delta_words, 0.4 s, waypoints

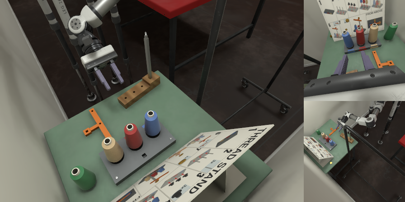R -157 436 426, 48 54 -69, -82 -1 -58, 40. Base. Camera 1379, -5 79 62, 100 7 0

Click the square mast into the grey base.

R right 68 down 1 away 155 tipaway 6 ccw 7 tipleft 4 B500500500
